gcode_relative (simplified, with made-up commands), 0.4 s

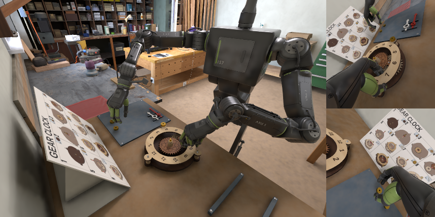R 580 -272 932, -1 0 -100, 96 28 -1, 32, tips 15 23 124, 23 70 125, 6 70 125, -10 40 66, -21 39 60. L 466 47 895, 2 -1 -100, -63 78 -2, 26, tips 15 -27 124, 24 -67 125, 6 -68 125, -10 -43 56, -22 -42 51. Base. Camera 886 252 1362, -63 -55 -54, -67 75 2

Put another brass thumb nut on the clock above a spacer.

T1 G91 G1 X20.5 Y-24.1 Z-35.1 A0.0 B0.0 C4.8 S31.3
T2 G91 G1 X0.0 Y0.0 Z0.0 A0.0 B0.0 C0.0 S10.9
